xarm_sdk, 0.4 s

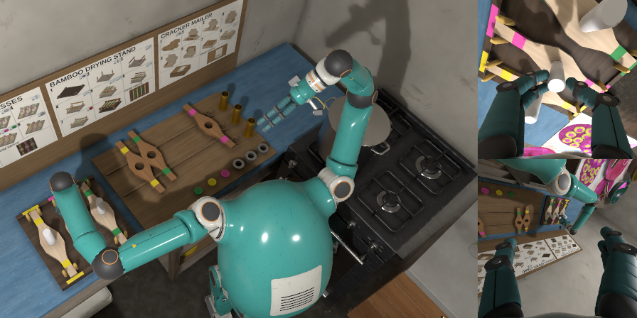R 181 37 636, 0 67 -75, -64 58 51, 126, tips 0 -75 146, 12 74 147, -12 74 147. L 278 636 123, 0 2 -100, -62 -78 -2, 25, tips 0 22 146, 12 -20 146, -12 -19 147. Base. Camera -487 497 1600, 48 -28 -83, -32 -94 13
right.set_servo_cartesian([181.4, 36.9, 636.0, 145.6, 25.3, -148.3])
right.set_gripper_position(850)
right.move_thumb(0.0, -74.9, 145.6)
right.move_index(11.5, 73.7, 146.7)
right.move_middle(-11.5, 73.7, 146.7)
left.set_servo_cartesian([278.1, 636.4, 123.1, -179.1, 0.6, -38.5])
left.set_gripper_position(166)
left.move_thumb(0.0, 21.9, 145.6)
left.move_index(11.5, -20.5, 146.4)
left.move_middle(-11.5, -19.2, 147.0)
base.move(0.0, 0.0, 0.0)

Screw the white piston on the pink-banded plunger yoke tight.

right.set_servo_cartesian([181.6, 37.0, 635.8, 145.6, 25.3, -148.3])
right.move_index(11.5, 73.6, 146.8)
right.move_middle(-11.5, 73.6, 146.8)
left.set_servo_cartesian([277.5, 635.2, 122.4, -178.8, 0.8, 16.3])
left.set_gripper_position(221)
left.move_thumb(0.0, 24.9, 145.6)
left.move_index(11.5, -24.1, 146.4)
left.move_middle(-11.5, -24.8, 146.5)
base.move(0.0, -0.1, 0.0)
